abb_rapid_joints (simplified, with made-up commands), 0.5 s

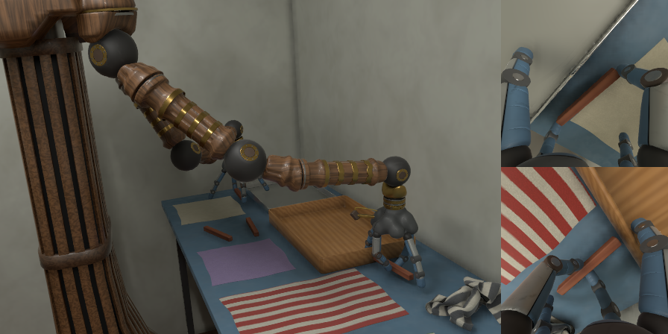R joints 39 47 -55 50 39 -84 -10, 777 -448 37, -1 4 -100, 99 16 0, 13, tips 0 -16 178, 117 0 176, 0 17 178, -116 0 177. L joints -47 33 99 102 -33 -95 33, 524 424 34, 0 0 -100, -1 -100 0, 155, tips 0 90 179, 125 0 173, 0 -84 179, -127 0 172. Torso joints 512. Base. Camera 99 -1669 725, 22 94 -26, 97 -25 -8
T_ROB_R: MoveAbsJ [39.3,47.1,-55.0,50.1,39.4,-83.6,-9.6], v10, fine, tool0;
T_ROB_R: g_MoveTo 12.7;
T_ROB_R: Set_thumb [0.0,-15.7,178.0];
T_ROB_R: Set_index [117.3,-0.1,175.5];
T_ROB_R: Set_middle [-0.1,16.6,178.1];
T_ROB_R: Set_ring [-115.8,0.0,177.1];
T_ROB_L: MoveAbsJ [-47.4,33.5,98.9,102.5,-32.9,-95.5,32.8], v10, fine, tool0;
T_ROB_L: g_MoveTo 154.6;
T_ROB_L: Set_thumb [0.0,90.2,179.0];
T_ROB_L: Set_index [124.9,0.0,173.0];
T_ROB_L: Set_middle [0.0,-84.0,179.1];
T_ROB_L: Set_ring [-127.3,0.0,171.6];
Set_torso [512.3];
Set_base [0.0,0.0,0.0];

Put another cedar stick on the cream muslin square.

T_ROB_R: MoveAbsJ [41.5,47.9,-56.2,55.8,40.4,-88.1,-7.3], v80, fine, tool0;
T_ROB_R: g_MoveTo 0.1;
T_ROB_R: Set_thumb [0.0,-6.7,172.8];
T_ROB_R: Set_index [115.4,-0.1,177.0];
T_ROB_R: Set_middle [-0.1,2.6,169.8];
T_ROB_R: Set_ring [-115.6,0.0,177.2];
T_ROB_L: MoveAbsJ [-46.8,34.4,96.9,105.8,-34.4,-99.2,31.7], v80, fine, tool0;
T_ROB_L: g_MoveTo 139.7;
T_ROB_L: Set_thumb [0.0,77.6,180.0];
T_ROB_L: Set_index [115.1,0.0,177.1];
T_ROB_L: Set_middle [0.0,-66.5,179.2];
T_ROB_L: Set_ring [-119.7,0.0,175.8];
